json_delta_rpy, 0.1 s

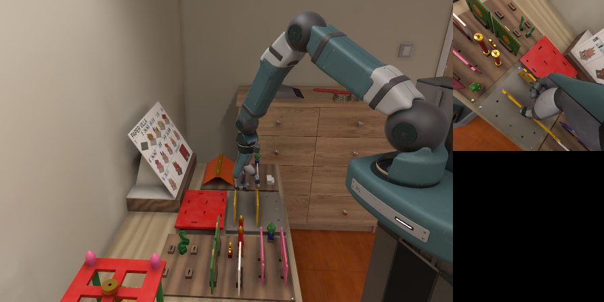R 219 -440 144, -56 22 -80, 74 -30 -60, 10, tips 15 40 124, 22 63 94, 5 66 99. Base. Camera 642 480 745, -30 -86 -42, -94 33 -1

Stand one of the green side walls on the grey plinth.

{"arm": {"position": {"x": 18.2, "y": 14.3, "z": 3.3}, "rotation": {"roll": -0.1, "pitch": 0.1, "yaw": -0.2}, "grip": 0.11}}
